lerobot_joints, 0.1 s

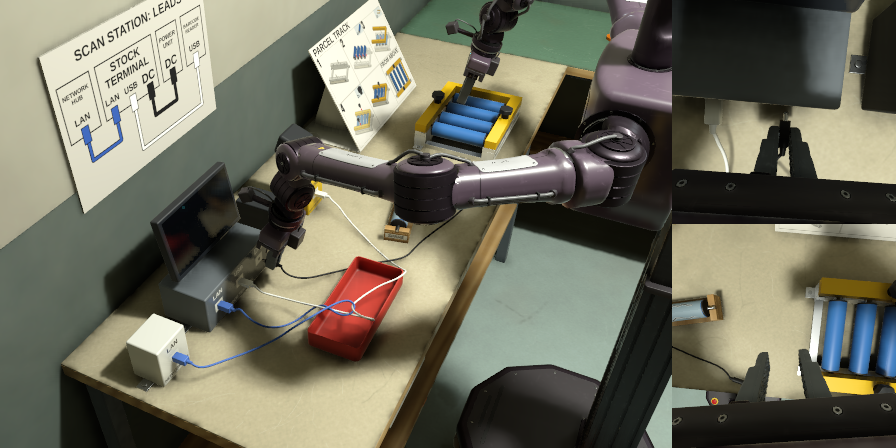R joints 132 64 -118 127 -78 8 141, 438 -249 213, 25 4 -97, 17 -98 0, 31. L joints 93 41 -110 66 -61 2 117, 648 323 55, 26 0 -97, 0 -100 0, 10. Torso joints 747. Base. Camera 67 1228 1015, 34 -70 -63, -90 -44 0
{"right_j1.pos": 132.0, "right_j2.pos": 64.3, "right_j3.pos": -118.3, "right_j4.pos": 127.0, "right_j5.pos": -78.1, "right_j6.pos": 8.2, "right_j7.pos": 141.1, "right_grip.pos": 28, "left_j1.pos": 92.8, "left_j2.pos": 41.5, "left_j3.pos": -109.5, "left_j4.pos": 66.1, "left_j5.pos": -61.0, "left_j6.pos": 2.3, "left_j7.pos": 117.0, "left_grip.pos": 9, "t1.pos": 747.0, "forward.pos": 0.0, "left.pos": 0.0, "turn_left.pos": 0.0}

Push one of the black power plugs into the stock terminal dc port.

{"right_j1.pos": 132.0, "right_j2.pos": 64.3, "right_j3.pos": -118.3, "right_j4.pos": 127.0, "right_j5.pos": -78.1, "right_j6.pos": 8.2, "right_j7.pos": 141.1, "right_grip.pos": 28, "left_j1.pos": 92.6, "left_j2.pos": 40.3, "left_j3.pos": -109.5, "left_j4.pos": 64.1, "left_j5.pos": -60.9, "left_j6.pos": 2.8, "left_j7.pos": 116.4, "left_grip.pos": 0, "t1.pos": 747.0, "forward.pos": 0.0, "left.pos": 0.3, "turn_left.pos": 0.0}
